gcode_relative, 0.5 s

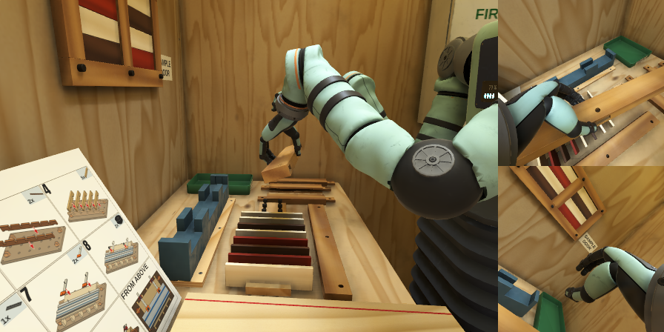R 484 -267 286, 65 -14 -75, 73 -16 67, 36, tips 13 15 104, 18 63 105, 3 64 105. L 472 -67 211, -34 -44 -83, -94 8 34, 39, tips 13 -14 104, 17 -65 105, 3 -65 105. Base. Camera 473 610 353, 11 -96 -24, -99 -12 -1

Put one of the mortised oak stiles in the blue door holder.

T1 G91 G1 X-1.8 Y0.6 Z0.9 A0.0 B0.0 C0.0 S35.9
T2 G91 G1 X-1.6 Y0.5 Z0.8 A0.0 B0.0 C0.0 S23.9
M100 (base) 38.6 6.1 1.5
